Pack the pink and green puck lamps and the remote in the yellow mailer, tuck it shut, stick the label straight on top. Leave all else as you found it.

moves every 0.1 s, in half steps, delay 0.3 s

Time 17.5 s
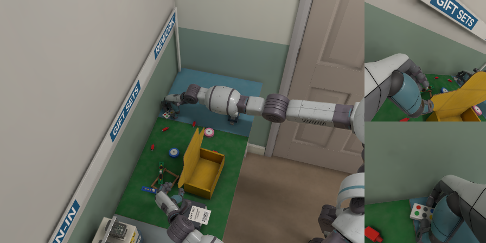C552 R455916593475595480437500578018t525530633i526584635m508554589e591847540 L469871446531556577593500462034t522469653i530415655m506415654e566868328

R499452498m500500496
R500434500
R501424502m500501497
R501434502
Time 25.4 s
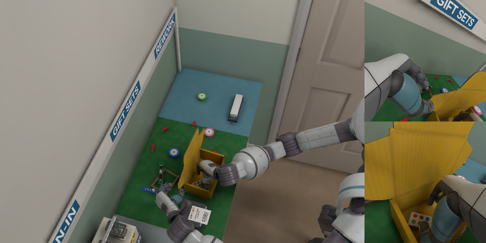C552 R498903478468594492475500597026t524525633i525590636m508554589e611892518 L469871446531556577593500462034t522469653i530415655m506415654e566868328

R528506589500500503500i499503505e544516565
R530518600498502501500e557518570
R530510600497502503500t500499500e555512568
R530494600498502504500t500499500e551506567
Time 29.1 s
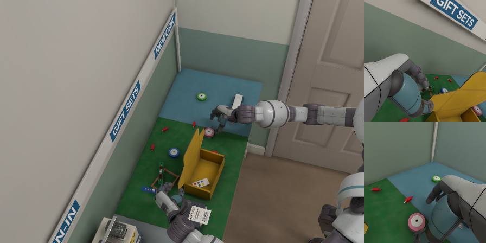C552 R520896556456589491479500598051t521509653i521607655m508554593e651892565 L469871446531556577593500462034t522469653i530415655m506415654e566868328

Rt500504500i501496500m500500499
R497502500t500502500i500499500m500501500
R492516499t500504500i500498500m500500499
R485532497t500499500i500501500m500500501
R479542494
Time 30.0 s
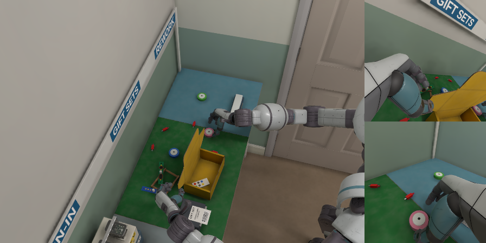C552 R516904557456589491479500598047t522512653i522604655m508554593e652894563 L469871446531556577593500462034t522469653i530415655m506415654e566868328

R492522496
hold
hold
R500500500
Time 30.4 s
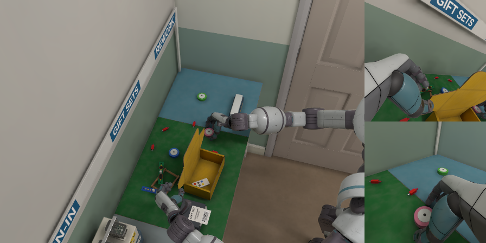C552 R513910556456589490479500598048t522511653i522604655m508554593e651895560 L469871446531556577593500462034t522469653i530415655m506415654e566868328

Rt500504500i500497500
Rt500505500i500496500
Rt500505500i500496500
Rt500505500i500495500
Ri500495500
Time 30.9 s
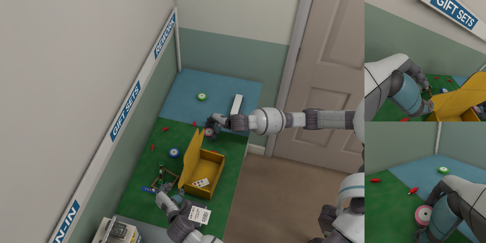C552 R513911556455589490479500598045t522513653i522603655m508554593e651896560 L469871446531556577593500462034t522469653i530415655m506415654e566868328

Rt500504500i500495500
Rt500504500i500495500
Ri500495500
Rt499504500i500495500
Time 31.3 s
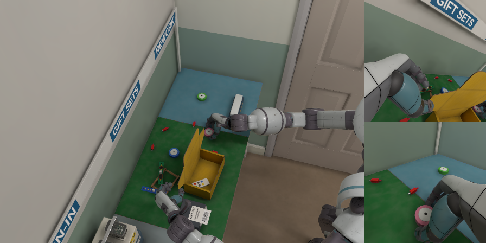C552 R512911556455589490479500598037t522518653i522597655m508554593e651896560 L469871446531556577593500462034t522469653i530415655m506415654e566868328

Rt500501500i500498500
Rt500504499i500495499m500500498
Rt501508499i501492499m500499496
R500496500t501509499i501491499
R500486500t500510499i501490499m500500496
R500480500m500500496
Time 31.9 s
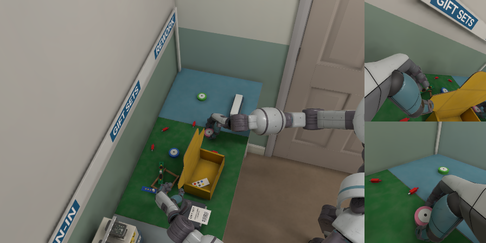C552 R512911556455589490479500598033t521521653i522593655m508554593e651896560 L469871446531556577593500462034t522469653i530415655m506415654e566868328

R500478500m500500496
R500472500t501510499m500500496
R498458501e486484512
R498442501m500500496e480478514
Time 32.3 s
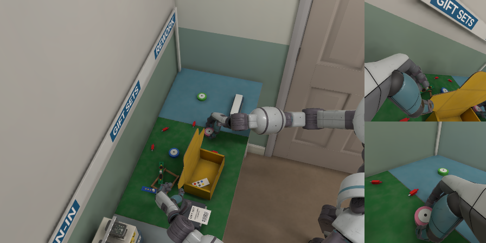C552 R512909556455589490479500598031t521521653i522592655m509554588e650895560 L469871446531556577593500462034t522469653i530415655m506415654e566868328

R500426500e476476512
R500428500m500501497e477476509
R500442500
R500466500
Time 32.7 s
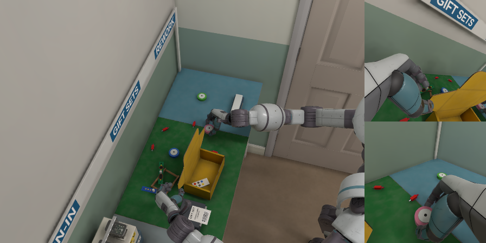C552 R512900556455589491479500598031t521522653i522592655m509554583e648893562 L469871446531556577593500462034t522469653i530415655m506415654e566868328

R500486500m500501498
hold
hold
R497490484
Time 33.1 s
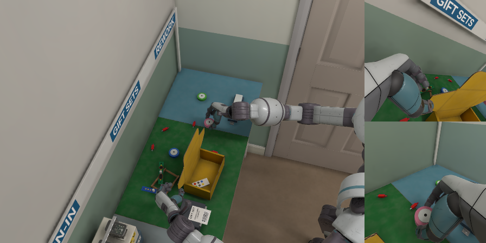C552 R513888556455589490479500598031t521522653i522592655m509555580e644889563 L469871446531556577593501462034t522469653i530415655m506415654e566868328

R496480464500502500500
R498472442501506502500
R506470424501508502500e464504470
R519472411500510503500e469508466
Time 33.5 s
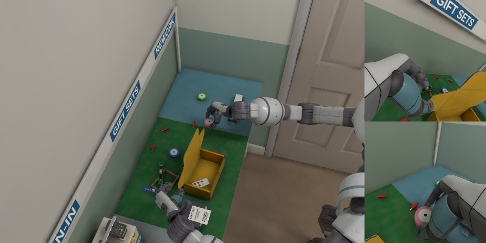C552 R512887556456589490479500598032t521522653i522592655m509556578e643888563 L469871446531556577593500462034t522469653i530415655m506415654e566868328

R533476409500512506500e474516460
R537482411500514506500e477518457
R534484416500512503500e476526441
R520486425500510503500e478556388
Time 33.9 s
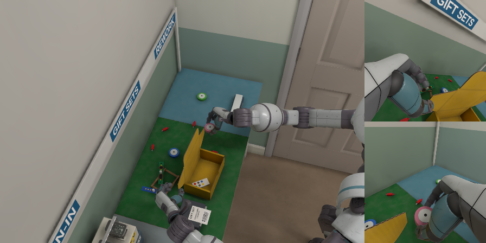C552 R514881540453588493485500599032t521522653i522592655m509556578e636890557 L469871446531556577593500462034t522469653i530415655m506415654e566868328

R509496437498510501500e485572353
R500502445500508500500e487558364
R497500450501508502500e488536390
R486506446501508502500e484520406
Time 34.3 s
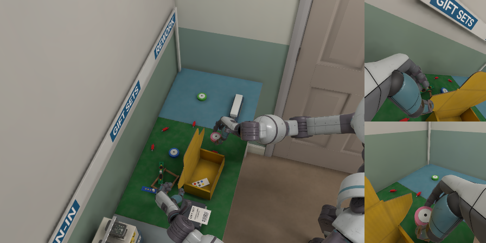C552 R520877524450586497492499600032t521522653i522592655m509556578e631897542 L469871446531556577593501462034t522469653i530415655m506415654e566868328

R462514433501508502500e472502427
R441522427501506502500e457478465
R434524435501506502500e452464502
R441522453500504503500e455460518
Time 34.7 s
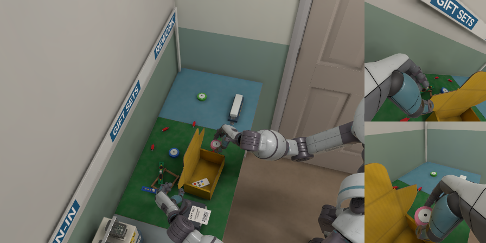C552 R519877511448586499499500600032t521522653i522592655m509556578e628906516 L469871446531556577593500462034t522469653i530415655m506415654e566868328

R456518467e464466520
R475510479498500501500e477474517
R489504491e489488509
hold
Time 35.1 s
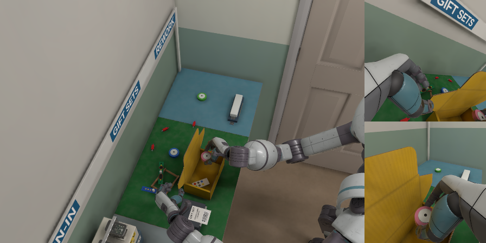C552 R507881498448585502503499600032t521522653i522592655m509556578e618900513 L469871445531556577593500462034t522469653i530415655m506415654e566868328

hold
hold
R497516503500500497500
R495534504500500494500
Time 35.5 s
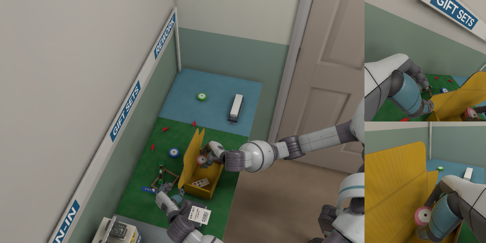C552 R502883494447585503504499600032t521522653i522592655m509556578e615896515 L469871446531556577593500462034t522469653i530415655m506415654e566868328

R493550504498500491500
R490558506499500490500e507506496
R492560506501500492500e508506501
R495558504500500494500e513510500
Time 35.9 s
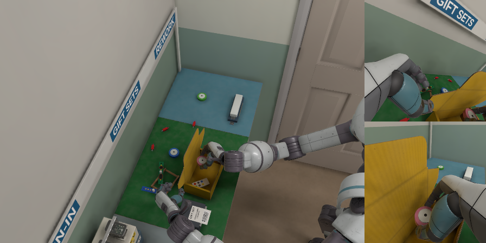C552 R502887495449586502504499600032t521522653i522592655m509556578e615897515 L469871446531556577593501462034t522469653i530415655m506415654e566868328

R498554501e515514496
R500546500e516514497
R500538500e512512498
R500528500
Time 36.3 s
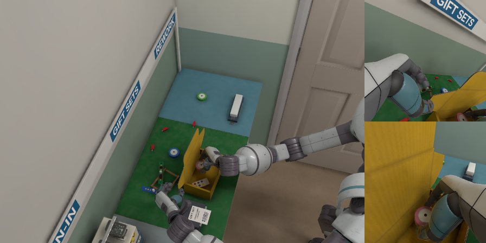C552 R500900496454589502504500600032t521522653i522592655m509556578e617899514 L469871446531556577593500462034t522469653i530415655m506415654e566868328

R501522502
R500518500
R500510500t502510499
Rt502508499i501493499
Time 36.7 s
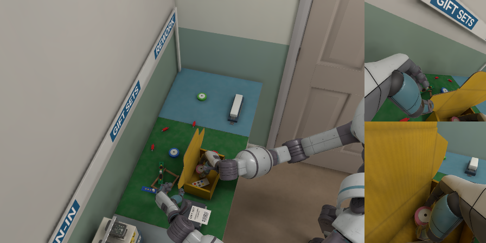C552 R500908496454589502504500600032t521522653i522592655m509556578e620901514 L469871446531556577593500462034t522469653i530415655m506415654e566868328

R500500500t500503500i500498500
Rt499500500i500501500
Rt499499500
hold
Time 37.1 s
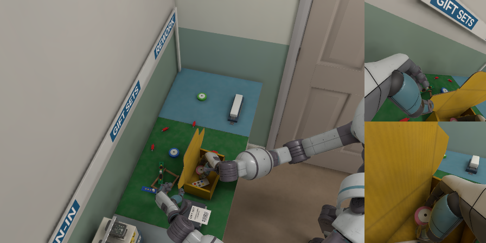C552 R500911496454589502504500600032t522522653i522592655m509556578e621902513 L469871446531556577593501462034t522469653i530415655m506415654e566868328

Rt500499500i500501500
Rt500497500i500503500
Rt500495500i500504500
Rt500497500i500504500m500499503
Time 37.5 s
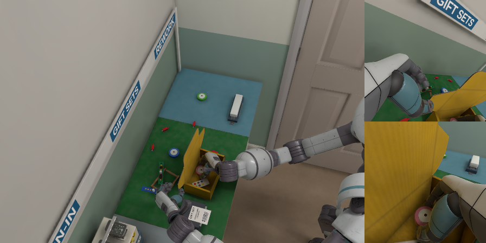C552 R500911496454589502504500600034t522520653i521594655m509556578e621902513 L469871446531556577593500462034t522469653i530415655m506415654e566868328

Rt500500499i500502500m500498508
R500496500t500502500m500499510
R500482500m500499509
R500466500m500500506
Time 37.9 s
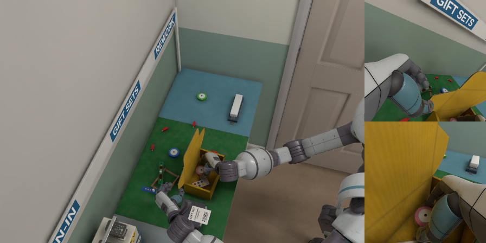C552 R500911496454589502504500600040t521516653i521597655m509555579e621902513 L469871446531556577593500462034t522469653i530415655m506415654e566868328

R503454500m500500504e484486506
R503444500500500503500e484484509
R507430499500500506500e485484507
R510416499499500508500t500498500i500501500e485484510
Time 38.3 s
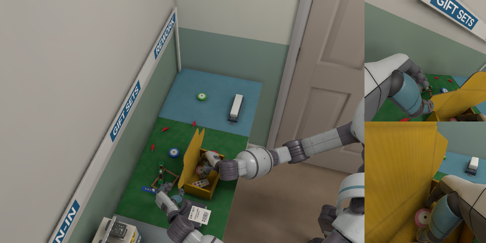C552 R500907496454589502504500600037t521518653i521598655m509554590e620901513 L469871446531556577593500462034t522469653i530415655m506415654e566868328

R517412517501496510500t500495500i500505500e492486528
R524424540501488507500t500493500i500507500e506490547
R530448569501480502500e528496573
R533472595500476497500e547500589
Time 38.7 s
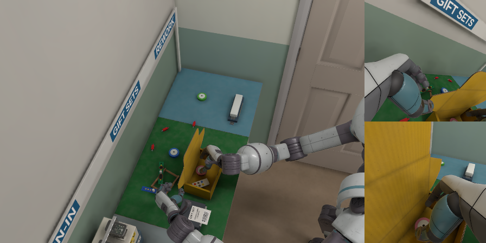C552 R501892496450587502504500600037t521518653i521598655m509554592e617898515 L469871446531556577593500462034t522469653i530415655m506415654e566868328

R532486606500474494500e557502596
R528488607500474497500e559498591
R522492607500478497500e558494584
R514496609500482497500e555490577
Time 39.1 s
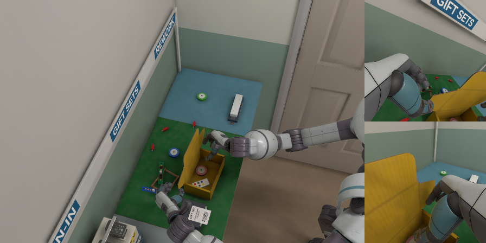C552 R508880509449586496491499600047t521512653i521605655m509554592e622897530 L469871446531555577593501462034t522469653i530415655m506415654e566868328

R505500611500484497500e548486569
R499506611500488497500e543484560
R495506609500490500500e540482553
R492506609500490500500e537480550
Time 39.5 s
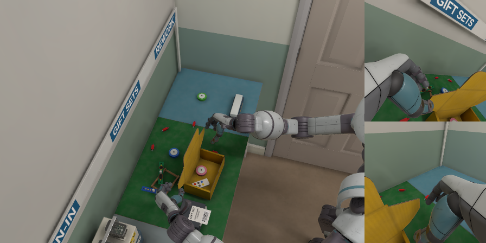C552 R513878532453587488474499597048t521511653i521605655m509554592e635896548 L469871446531556577593501462034t522469653i530415655m506415654e566868328

R494508610500490500500e533480548
R494506610500492500500e530478545
R494508610500492500500e526476540
R494506610502492499500e522474539
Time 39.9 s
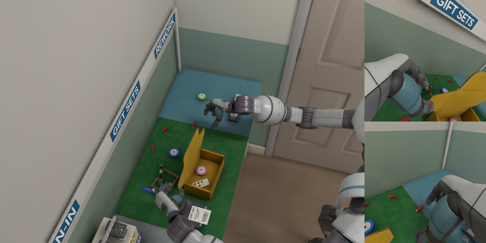C552 R513879552455588484466500594048t521511653i521605655m509554592e643891560 L469871446531556577593501462034t522469653i530415655m506415654e566868328

R492510609502490499500e520474536
R492508609500490500500e516472534
R494510610501492502500e513472531
R495516609501494502500
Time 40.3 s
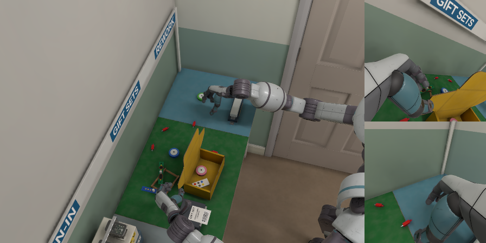C552 R511880579458589481459500591048t521511653i521605655m509554592e649886569 L469871446531556577593501462034t522469653i530415655m506415654e566868328

R496530603500494500500
R498542596500496500500
R501554585
R504558573
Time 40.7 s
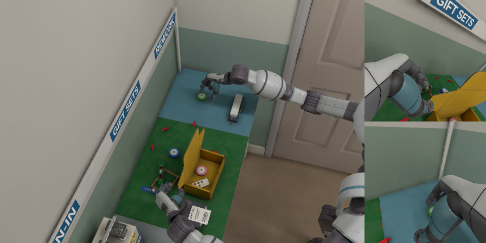C552 R511883602460589478452500588048t521511653i521605655m509554592e651880576 L469871446531556577593501462034t522469653i530415655m506415654e566868328

R503550553
R501536536
R500520518
hold
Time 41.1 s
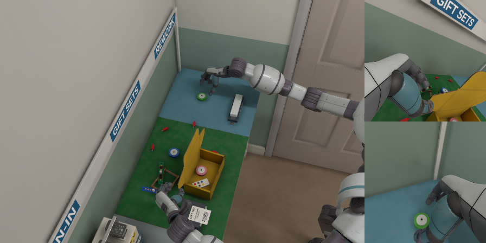C552 R511891619461589477450501587048t521511653i521605655m509554592e652878578 L469871446531556577593500462034t522469653i530415655m506415654e566868328

hold
hold
R492516494
R485532489
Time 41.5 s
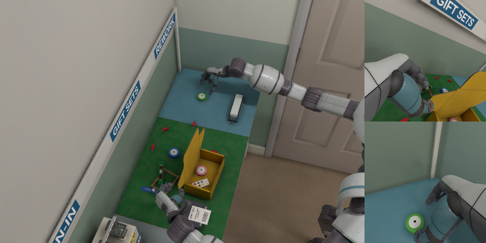C552 R511897626460589477451500587048t521511653i521605655m509554592e652878578 L469871446531556577593500462034t522469653i530415655m506415654e566868328

R481544487e490508488
R478544487e488508489
R481538487
R487532490
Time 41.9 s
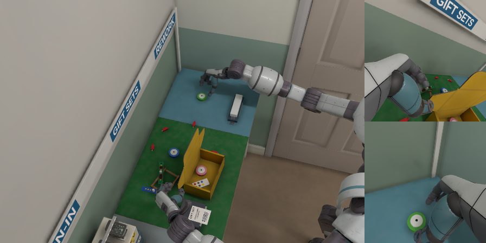C552 R510899625460589477451500587048t521511653i521605655m509554592e651879577 L469871446531556577593501462034t522469653i530415655m506415654e566868328

R490522495
R492520496
R495512497
hold
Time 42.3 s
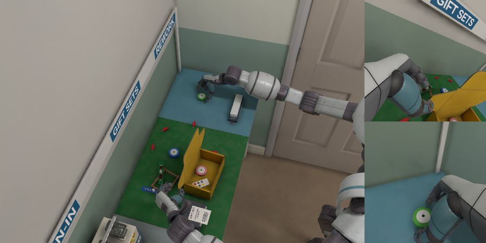C552 R506909623460589477451500587048t521511653i521605655m509554592e648881574 L469871446531556577593500462034t522469653i530415655m506415654e566868328

hold
Rt500503500
Rt500507500i500497500
hold
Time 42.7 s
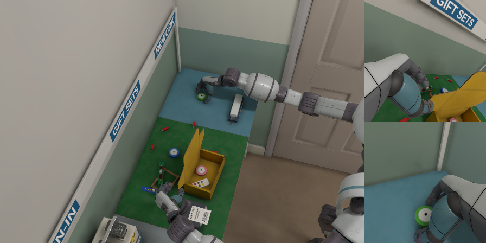C552 R504911622460589477451500587048t521511653i521605655m509554592e647881573 L469871446531556577593500462034t522469653i530415655m506415654e566868328

Ri500496500
Rt500504500i500496500
Ri500496500
Rt500503500i500495500
Rt500503500i500495500
Rt500504500i500495500
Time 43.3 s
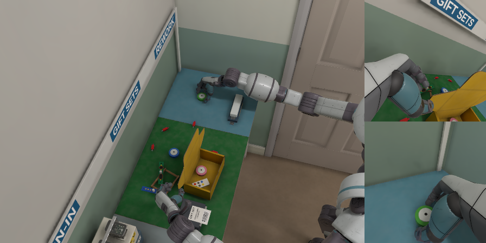C552 R504911622460589477451500587038t522518653i521600655m509554592e647881573 L469871446531556577593500462034t522469653i530415655m506415654e566868328

Ri500494500
Rt500504500i501494500
Rt500501500i500497500
Rt500504499i501495499m500500499
Rt500508499i501492499m500500496
Rt500510498i501490498
R500492500t500511499i501490499m500500496
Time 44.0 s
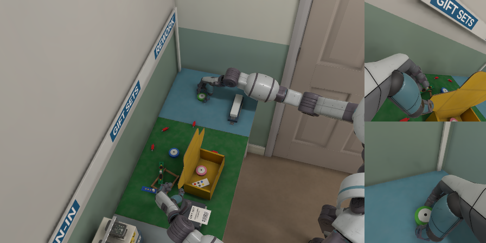C552 R505911622460589477451500587032t522522653i522594655m509554592e647881573 L469871446531556577593500462034t522469653i530415655m506415654e566868328

R500484500m500500496
R500478500m500500496
R500476500m500500496
R500464500
R498450501m500500496
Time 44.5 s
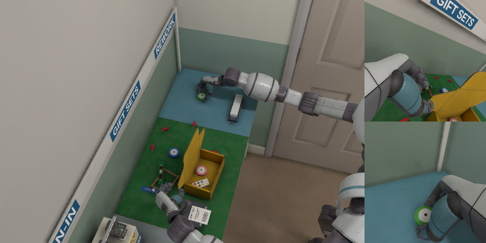C552 R504910622460589477451500587030t521523653i522593655m509554587e647881573 L469871446531556577593500462034t522469653i530415655m506415654e566868328

R498434501
R500424500
R500434500m500501498
R500452500
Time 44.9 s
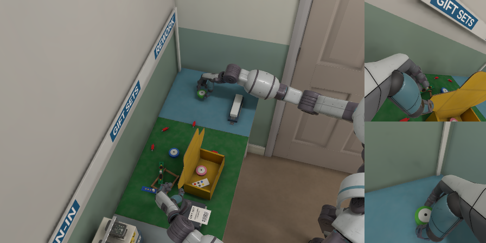C552 R505902622460589477451500587030t521523653i522593655m509554582e647879575 L469871446531556577593500462034t522469653i530415655m506415654e566868328

R500476500
hold
hold
R500490484500502500500e504498502
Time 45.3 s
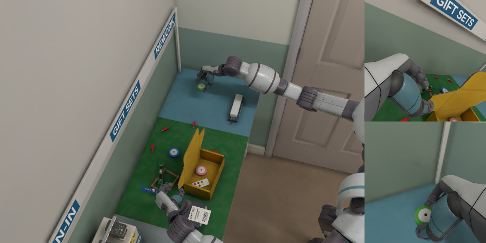C552 R504889622460589477451500587031t521523653i522593655m509555579e645875577 L469871446531556577593501462034t522469653i530415655m506415654e566868328

R500480463500504500500
R505474438500506500500
R507476418500508500500
R514484405501508502500
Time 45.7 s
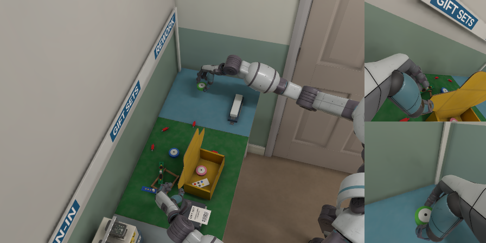C552 R504887621460589478451500587031t521523653i522593655m509555579e645874577 L469871446531556577593500462034t522469653i530415655m506415654e566868328

R517494396498508501500
R522502393498508501500e512536477
R522500393500508500500e508532475
R522502393499508498500e502532472
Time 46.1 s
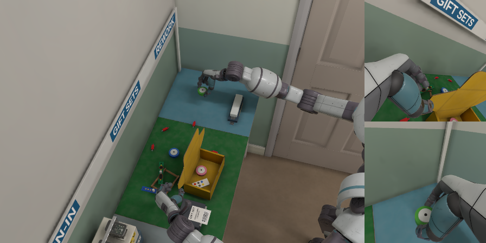C552 R506882605458589481456499590031t521523653i522593655m509555579e647879574 L469871446531556577593500462034t522469653i530415655m506415654e566868328

R520502391497508500500t502510498m500501500e498532467
R520502391498508501500e494532465
R522502393500508500500e492530462
R522502390499506498500e486528459
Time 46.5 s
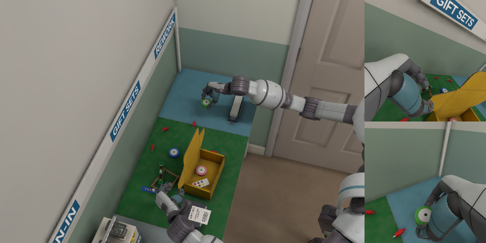C552 R510882582456588483462499593031t521523653i522593655m509555579e649887569 L469871446531556577593501462034t522469653i530415655m506415654e566868328

R520502391499506498500e484526456
R520502391499508498500e480526454
R520502391500508500500e477526451
R516502389500508500500e472524445
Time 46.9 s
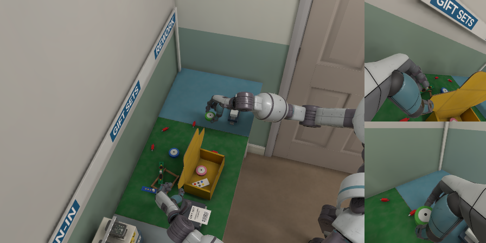C552 R515882559454587486468499595031t522523653i522593655m509556579e647893561 L469871446531556577593501462034t522469653i530415655m506415654e566868328

R509502390498510501500e464520439
R495500392498514501500e449514431
R481502391498518501500e438508421
R463502395498520501500e428498415
